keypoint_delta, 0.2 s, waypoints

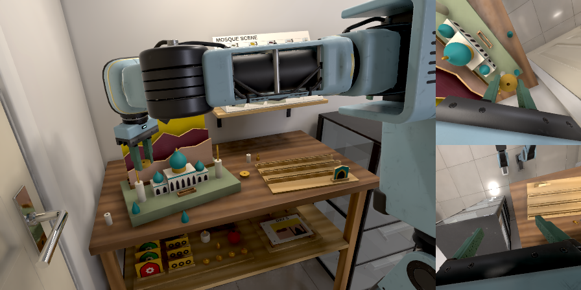R 544 234 865, 0 100 0, -96 0 -28, 110. L -220 329 634, 0 100 0, -43 0 -90, 34. Base. Camera 513, -2 41 91, 100 5 0

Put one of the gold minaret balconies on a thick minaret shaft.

R500500500 L473491522515500531485500469 B500500500
